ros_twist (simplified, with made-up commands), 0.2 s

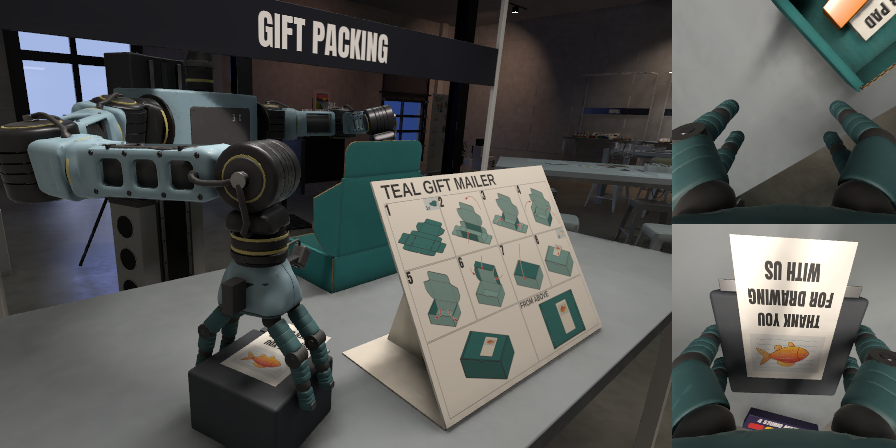R 536 -428 65, 0 0 -100, 100 1 0, 112, tips 19 -66 130, 19 72 127, -19 70 128, -19 -68 129. L 457 264 119, 29 0 -96, -91 -32 -27, 88, tips 19 52 131, 19 -52 131, -19 -52 131, -19 52 131. Base. Camera 787 -763 349, -42 87 -26, 89 45 3

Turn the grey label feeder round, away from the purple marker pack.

right_twist: {linear: {x: -0.032, y: 0.024, z: -0.001}, angular: {x: 0.00, y: 0.02, z: 1.27}}
right_gripper: {position: 0.106}
right_thumb: {thumb_x: 0.000, thumb_y: 0.000, thumb_z: 0.000}
right_index: {index_x: 0.000, index_y: 0.000, index_z: 0.000}
right_middle: {middle_x: 0.000, middle_y: 0.000, middle_z: 0.000}
right_ring: {ring_x: 0.000, ring_y: 0.000, ring_z: 0.000}
left_twist: {linear: {x: -0.002, y: 0.000, z: 0.001}, angular: {x: 0.00, y: 0.00, z: 0.00}}
left_gripper: {position: 0.089}
left_thumb: {thumb_x: 0.000, thumb_y: 0.000, thumb_z: 0.000}
left_index: {index_x: 0.000, index_y: 0.000, index_z: 0.000}
left_middle: {middle_x: 0.000, middle_y: 0.000, middle_z: 0.000}
left_ring: {ring_x: 0.000, ring_y: 0.000, ring_z: 0.000}
cmd_vel: {linear: {x: -0.001, y: 0.001}, angular: {z: 0.00}}
